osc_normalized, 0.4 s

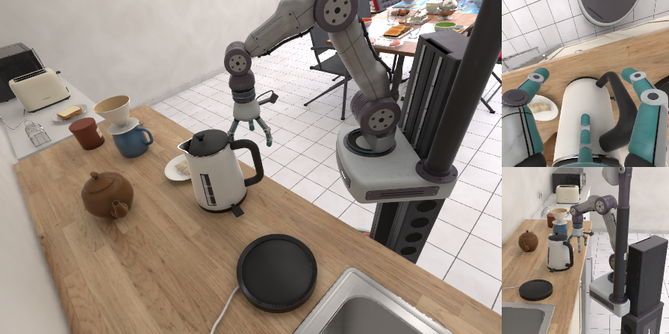R 401 22 151, 0 0 -100, 0 100 0, 100, tips 0 -58 123, 50 29 123, -48 27 124. Camera 315 677 597, 12 -76 -64, -99 -4 -14

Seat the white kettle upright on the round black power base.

[0.048, 0.027, -0.002, 0.000, 0.000, 0.000, -0.75, 0.000, 0.000, 0.000, 0.000, 0.000, 0.000, -0.007, 0.007, 0.000]
